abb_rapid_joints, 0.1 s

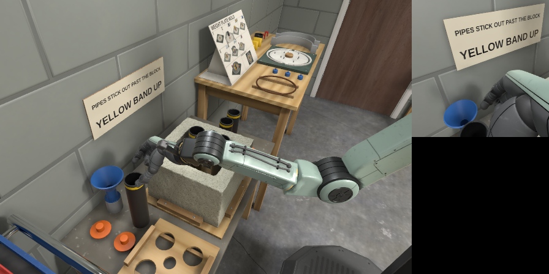R joints -25 32 79 -26 -62 87, 811 280 242, 48 48 -73, 71 -71 0, 50, tips 19 9 149, 19 103 150, 8 53 89, -13 49 80. Torso joints 557. Base. Camera 416 674 800, 33 -71 -62, -89 -46 6
MoveAbsJ [-25.3,31.6,78.9,-25.9,-62.2,87.2], vmax, fine, tool0;
g_MoveTo 50.4;
Set_thumb [19.4,8.6,148.6];
Set_index [19.3,103.5,150.0];
Set_middle [8.0,52.7,89.4];
Set_ring [-13.3,48.7,79.5];
Set_torso [556.6];
Set_base [0.0,0.0,0.0];

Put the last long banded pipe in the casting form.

MoveAbsJ [-25.5,31.6,75.3,-27.0,-59.0,89.2], vmax, fine, tool0;
g_MoveTo 50.5;
Set_thumb [19.5,8.3,148.6];
Set_index [19.4,103.7,149.9];
Set_middle [8.0,52.8,89.6];
Set_ring [-13.3,48.7,79.6];
Set_base [0.1,0.0,0.0];
